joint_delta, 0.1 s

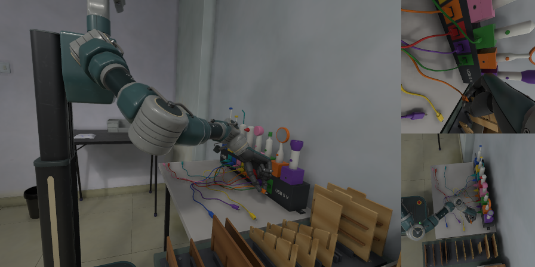R joints 38 52 -56 98 14 -74 26, 566 -333 80, -2 -60 -80, 99 12 -11, 0, tips 15 38 124, 16 60 126, 7 44 67, -10 41 60, -21 41 54. Torso joints 770. Base. Camera 153 -820 355, 35 92 -17, 94 -34 6

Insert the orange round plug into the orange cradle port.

R517545504536582544401500t501506498i501494498m500500500r500500500l500500500 B500500500
